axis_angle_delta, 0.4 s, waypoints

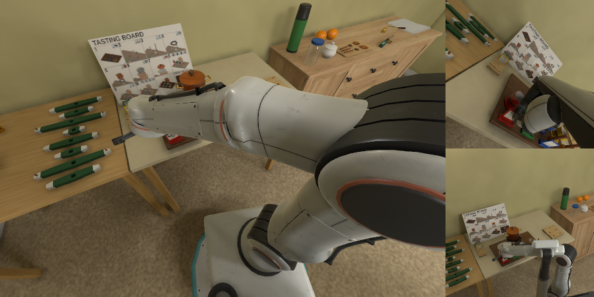R 490 270 91, 15 -15 -98, 97 20 12, 0, tips 23 58 176, 24 76 178, 9 64 89, -15 60 79, -31 59 72. Base. Camera 12 145 614, 57 -10 -82, -17 -99 0

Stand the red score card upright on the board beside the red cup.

position: 0.0 -0.2 -0.7; rotation: 0.94 0.32 0.11 4.1; thumb: 0.3 1.4 -0.5; index: 0.2 -1.4 -0.6; middle: 0.0 0.0 0.0; ring: 0.0 0.0 0.0; little: 0.1 0.0 0.0
base: 0.0 0.0 0.0
